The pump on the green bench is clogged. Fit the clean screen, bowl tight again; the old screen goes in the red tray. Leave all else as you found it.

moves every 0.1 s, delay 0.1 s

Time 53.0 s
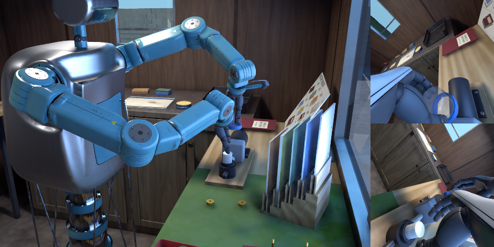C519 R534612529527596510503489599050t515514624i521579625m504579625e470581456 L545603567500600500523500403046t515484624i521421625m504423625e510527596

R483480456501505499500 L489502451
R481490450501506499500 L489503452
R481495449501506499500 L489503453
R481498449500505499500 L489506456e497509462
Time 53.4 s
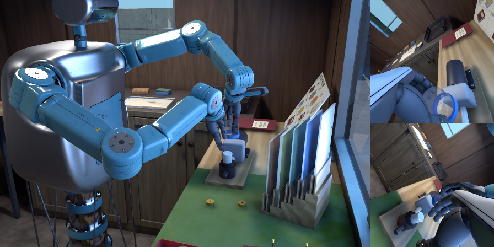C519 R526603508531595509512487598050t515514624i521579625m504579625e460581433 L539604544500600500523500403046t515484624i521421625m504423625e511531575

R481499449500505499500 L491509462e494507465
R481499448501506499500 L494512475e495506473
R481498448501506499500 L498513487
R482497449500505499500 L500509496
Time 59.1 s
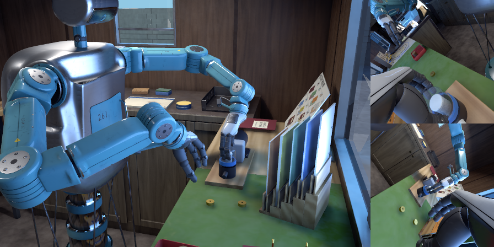C519 R507601459537593504530484594050t515514624i521579625m504579625e422576404 L536623532500600500554500584046t516484624i521422625m504424625e512556606

L499502500500551500500
L499502501501554500500
L499502501501555500500e502502439
L499502501501555500500
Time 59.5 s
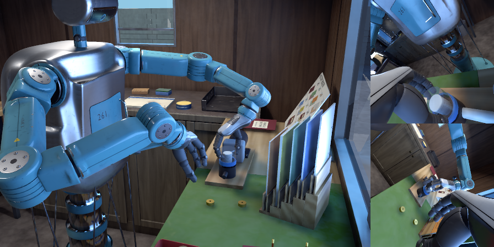C519 R507601459537593504530484594050t515514624i521579625m504579625e422576404 L536623532500600499597500523046t516484624i521422625m504424625e514558583

L500501501501555500500
L500501501502554500500t503474495i499517497m500506499e492497458
L500501501502547499500t501489499i500507500m500503500
L501501501501539499500t500501500i500499500m500499500
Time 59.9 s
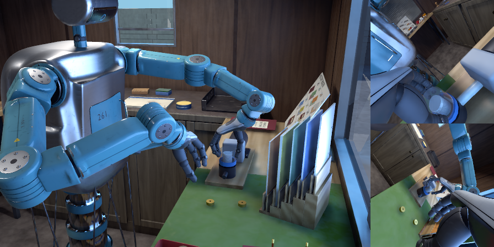C519 R507601459537593504529484594050t515514624i521579625m504579625e422576404 L536623532500600500587500451047t516484624i521421625m503424625e511557566

L501501501500524500500t500501500
L501501501501510500500t500502500i500499500m500499500
Lt500502500i500499500m500498500
Lt500504500i500496500m500496500
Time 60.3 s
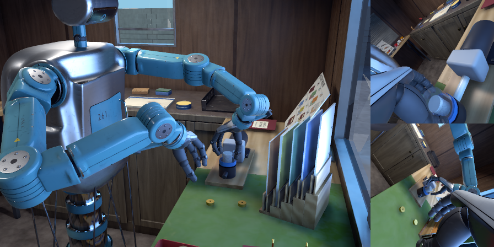C519 R507601459537593504529484594050t515514624i521579625m504579625e422576404 L536623532500600500574500433051t515487624i521419625m503422625e511556565

Lt500508500i500491500m501490500
Lt500506500i500493500m501492500
Lt500503500i500498500m501496500
Li500502500
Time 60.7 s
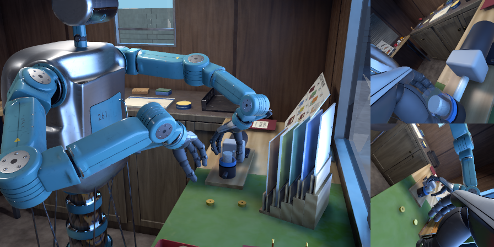C519 R507601459537593504529484594050t515514624i521579625m504579625e422576404 L536623532500600500574500433066t515493624i521411626m504413625e511556565

L500500500500491500500
L500500500500479500500
L500501501499465500500e504503512
L500501500499452500500
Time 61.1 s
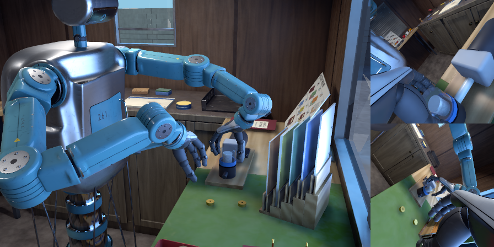C519 R507601459537593504529484594050t515514624i521579625m504579625e422576404 L536623532500600500586500450065t515494624i521413626m504413625e511557565

L500500500500445500500
L500500501500444500500e507499550
L500500501499444500500
L500499500499443500500e499494561
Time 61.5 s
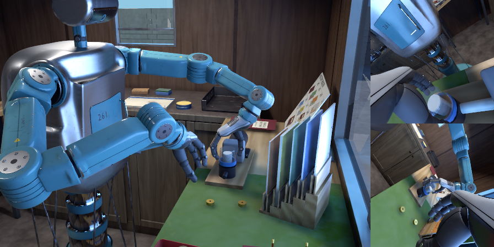C519 R507601459537593504529484594050t515514624i521579625m504579625e422576404 L536623532501600501597499526065t515493624i521413626m504413625e514558580

L500499500499445501500
L500499500498448500500e491490553
L499500500498453500500
L499499500499458500500
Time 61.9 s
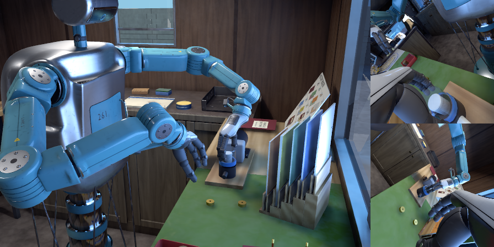C519 R507601459537593504529484594050t515514624i521579625m504579625e422576404 L536623532500600501543499590065t515493624i521413626m504413625e512553608

L500500500499461500500e492481524
L500500500499463500500
L499499500499468500500
L499499499499475500500
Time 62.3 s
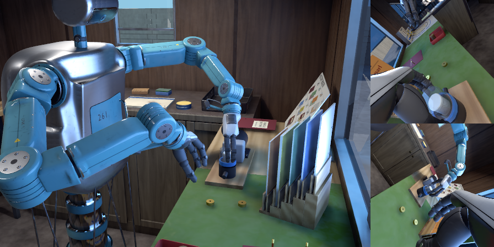C519 R507601459537593504529484594050t515514624i521579625m504579625e422576404 L536623532500600501496499600065t515493624i521413626m504413625e510547614

L499500499500479500500
L500500500500480500500
L499500500500481501500e499478490
L498500500500482501500
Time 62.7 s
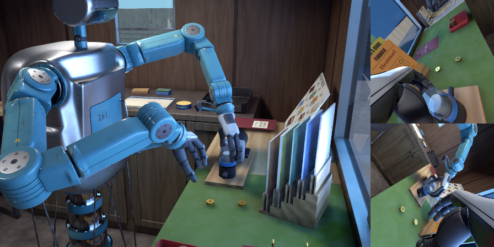C519 R507601459537593504529484594050t515514624i521579625m504579625e422576404 L536623532500600500465500594065t515493624i521413626m504413625e509534611

Re500500500 L500500500500481500500e499519513
L501500500500479500500e499529518
L501501500500468500500e500539514
L501500500500454499500
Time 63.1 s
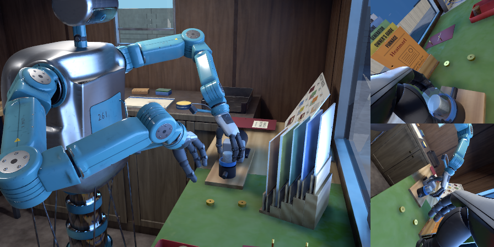C519 R507601459537593504529484594050t515514624i521579625m504579625e422576404 L536623532499600501439499579065t515493624i521413626m504413625e509539614

L501499500500446499500
L501499499499444499500
L500500499500443499500e513511455
L500500499501443500500
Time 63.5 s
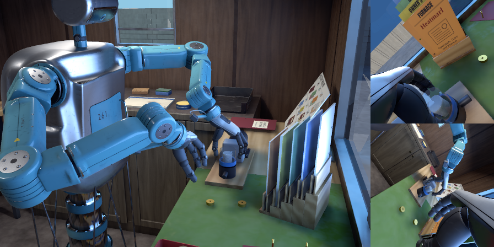C519 R507601459537593504530484594050t515514624i521579625m504579625e422576404 L536623532500600499400500503065t515493624i521413626m504413625e513552603

L500500499501443500500e508506448
L499500500501443500500
L499500500501444500500e500507455
L498501500501444501500e498495456
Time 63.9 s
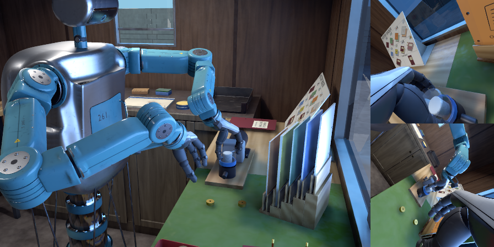C519 R507601459537593504529484594050t515514624i521579625m504579625e422576404 L536623532500600499431500428065t515493624i521413626m504413625e514555584

L499501499501443501500e496488458
L500500499500445500500t500498500i500502500m500502500
L500499499500460499500t500492500i500507500m500508500e496502480
L499500501500476500500t500488500i500511500m500512500
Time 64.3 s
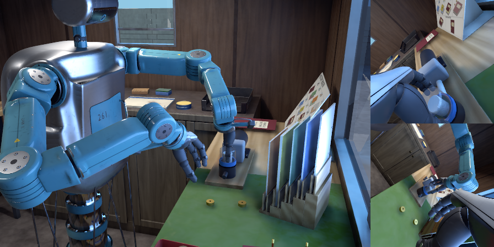C519 R507601459537593504529484594050t515514624i521579625m504579625e422576404 L536623532500600500498500400060t515491624i521416626m504416625e513554570

L499500499500486501500t500488500i500511500m500512500e497487487
L499501499500488501500t500499500i500500499m500499500e494468479
L500500500500487500500t500492499i499505499m500500499e492465475
L501499500500490499500t501481497i499513498m500505498
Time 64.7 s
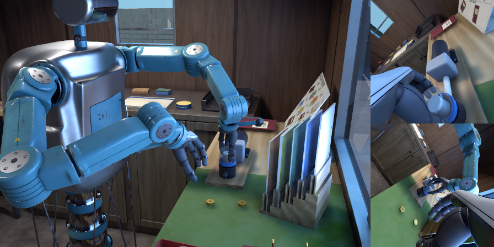C519 R507601459537593504529484594050t515514624i521579625m504579625e422576404 L536623532499600500516500401050t515486625i521420625m504421625e511548566

Lt502473494i499519497m500509498
L501499500500499500500
Lt504472493i499522496m500511498
hold
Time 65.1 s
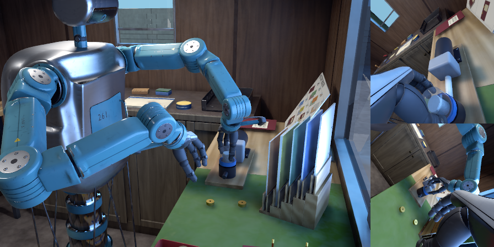C519 R507601459537593504529484594050t515514624i521579625m504579625e422576404 L536623532500600500523500403047t514484624i521421625m504422625e510543562

hold
L500500500500510500500t504472493
L500500500500524500500e502494508
L501500500500538500500e504493517
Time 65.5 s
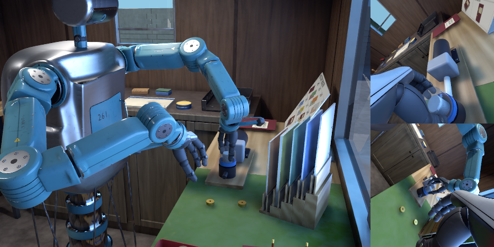C519 R507601459537593504529484594050t515514624i521579625m504579625e422576404 L536623532500600500513500401047t515484624i521421625m504423625e510543562

L501500501500548500500e507498527
L501500500500553500500e508502535
L501500500500555500500
L501500500500556500500
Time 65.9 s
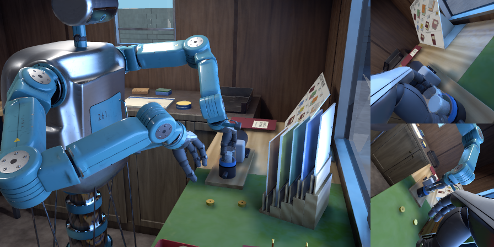C519 R507601459537593504529484594050t515514624i521579625m504579625e422576404 L536623532500600500437500423047t515484624i520422625m504423625e513541576

L501500499500556500500e500483535
L501500499500556500500e499491541
L500500499499556500500e497500551
Re501500500 L500500500499555500500e494509556
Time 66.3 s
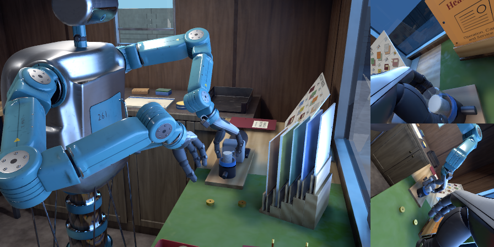C519 R507601459537593504529484594050t515514624i521579625m504579625e422576404 L536623532500600500401500484047t515484624i520422625m503423625e513537588

L500500500500555500500e491513555
L500500499500556500500
L500501500500556501500
L500500500500546500500
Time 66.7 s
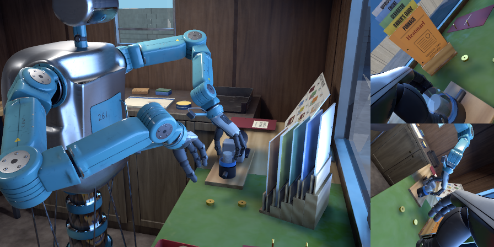C519 R507601459537593504529484594050t515514624i521579625m504579625e422576404 L536623533499600501428499569047t515484624i520422625m504423625e510539612

Re500500500 L499500499499532500500e498486499
L499501499500523501500
L499500500500520500500t501470493i500520496e501484485
L500500500500518500500e501497494
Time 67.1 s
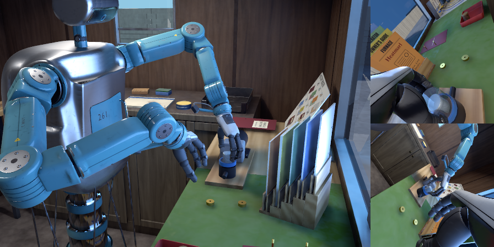C519 R507601459537593504529484594050t515514624i521579625m504579625e422576404 L536623532500600500460500592047t515484624i521422625m504423625e509531609

L500500499500517500500
L500500499500516500500
L500500499500516500500
L500500499500520500500e500534511
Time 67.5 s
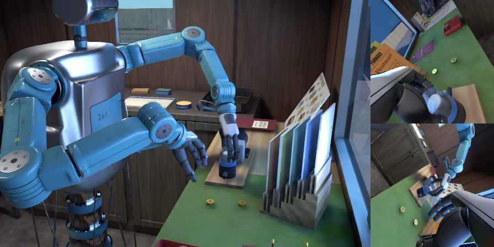C519 R507601459537593504529484594050t515514624i521579625m504579625e422576404 L536623532500600500480500598047t514485624i521422625m504423625e509537612

L500500500500528500500
L500500500500535500500
L500500500500538500500
L500500500500540500500
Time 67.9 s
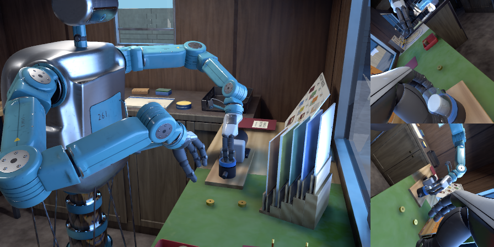C519 R507601459537593504530484594050t515514624i521579625m504579625e422576404 L536623532499600500529500596047t514485624i521422625m504424625e511553612

L500501500500544499500
L500501500500548499500e510508455
L500500500500552500500
L501500500501555500500
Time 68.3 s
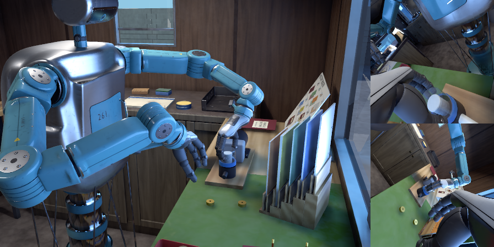C519 R507601459537593504530484594050t515514624i521579625m504579625e422576404 L536624532500600499577501563047t514485624i521422625m504424625e513557600

L500501500501556499500t504470493e501500438
L500500500501557499500
L500500500501557499500
L501500500501553499500t501481497i499512498m500505499e493495463
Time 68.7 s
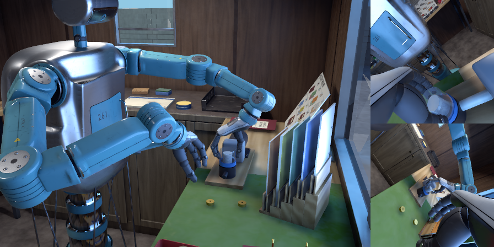C519 R507601459537593504530484594050t515514624i521579625m504579625e422576404 L536624532499600499599501486047t516485624i521422625m504424625e513558575

L501500500501545499500t499497500i500502500m500501500
L501500500501534499500t498501500i500499500m500499500
L501500500501518499500t499501500i500499500m500498500
Lt499501500i500498500m500498500
